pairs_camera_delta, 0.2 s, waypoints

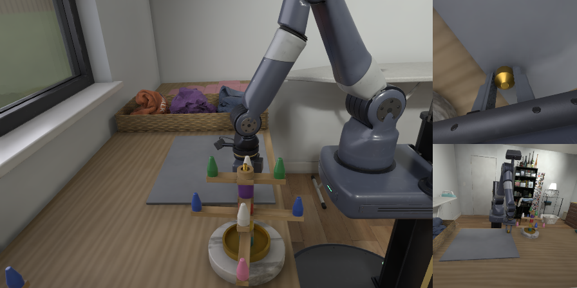R 85 140 842, 6 90 44, 31 -43 85, 27. Camera 524, -5 -90 -44

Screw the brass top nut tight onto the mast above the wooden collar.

position x=-1 y=-12 z=-6 rotation rx=+0.0 ry=+0.0 rz=+0.1 grip=-10
